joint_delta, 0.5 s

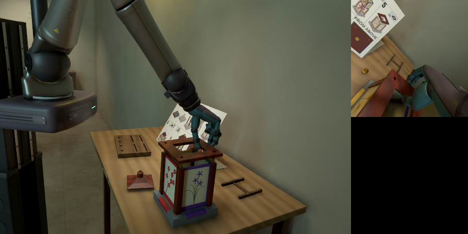R joints 33 46 44 115 57 -17 -106, 549 54 1020, 11 -18 -98, 85 53 0, 29, tips 14 21 124, 24 66 125, 6 66 125, -10 43 56, -22 41 51. Torso joints 832. Base. Camera 507 -671 1294, -8 96 -26, 99 10 7

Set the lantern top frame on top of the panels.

R496520505501475472511485t503526492i499488497m500488495r500500500l500500500 B500500500
